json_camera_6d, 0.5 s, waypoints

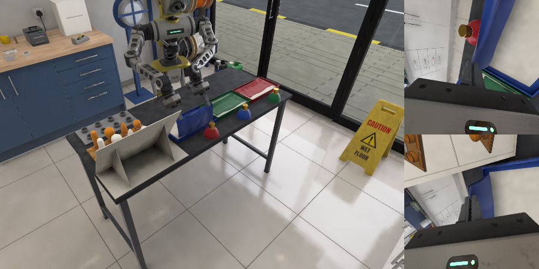R -118 -88 1406, 41 90 16, -53 9 84, 3. L 32 -172 1507, 41 90 15, -53 10 84, 3. Base. Camera 967, 0 -77 -64
{"right": {"position": [-0.118, -0.088, 1.406], "rotation": [-0.744, 0.425, -0.516, -0.531, 0.092, 0.842], "gripper": 0.003}, "left": {"position": [0.032, -0.172, 1.507], "rotation": [-0.742, 0.426, -0.518, -0.531, 0.099, 0.841], "gripper": 0.003}, "base": [0.000, 0.000, 0.000]}

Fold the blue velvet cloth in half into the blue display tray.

{"right": {"position": [-0.133, -0.080, 1.435], "rotation": [-0.745, 0.425, -0.515, -0.515, 0.124, 0.848], "gripper": 0.003}, "left": {"position": [0.017, -0.164, 1.537], "rotation": [-0.740, 0.423, -0.523, -0.522, 0.128, 0.843], "gripper": 0.001}, "base": [0.000, 0.000, 0.000]}
